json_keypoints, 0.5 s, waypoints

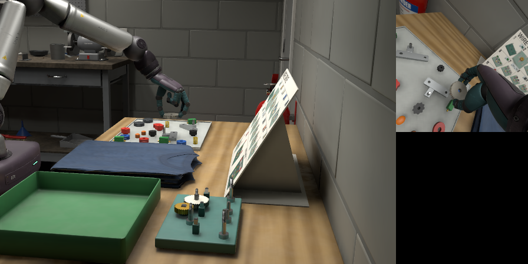R 478 411 103, 0 0 -100, 99 14 0, 44, tips 15 17 125, 24 76 126, 6 75 125, -10 41 56, -22 42 51. Base. Camera 735 -1097 412, -11 97 -24, 99 12 2
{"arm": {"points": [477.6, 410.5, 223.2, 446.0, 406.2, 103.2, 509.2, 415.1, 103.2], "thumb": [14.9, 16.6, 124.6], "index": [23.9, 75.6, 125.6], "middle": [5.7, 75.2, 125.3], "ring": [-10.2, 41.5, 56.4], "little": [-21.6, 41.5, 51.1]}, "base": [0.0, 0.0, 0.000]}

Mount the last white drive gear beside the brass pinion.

{"arm": {"points": [514.1, 244.2, 233.0, 489.8, 241.1, 113.0, 538.3, 247.6, 113.0], "thumb": [15.9, 32.1, 122.4], "index": [22.8, 67.5, 124.4], "middle": [6.5, 68.9, 124.2], "ring": [-10.1, 43.3, 55.5], "little": [-20.9, 40.8, 51.9]}, "base": [-0.1, -0.1, 0.000]}
